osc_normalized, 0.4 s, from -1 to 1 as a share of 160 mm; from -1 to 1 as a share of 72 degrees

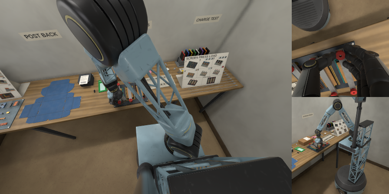R 451 367 57, 0 0 -100, 29 96 0, 25, tips 0 -25 176, 30 18 176, 0 23 178, -30 18 177. Base. Camera 8 193 805, 52 -7 -85, -14 -99 0

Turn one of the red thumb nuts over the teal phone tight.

[0.001, -0.001, -0.005, -0.001, 0.004, -0.629, 0.85, 0.000, -0.009, 0.001, 0.000, 0.007, -0.001, 0.000, 0.006, -0.003, 0.000, 0.006, 0.003, -0.003, 0.000, 0.002]
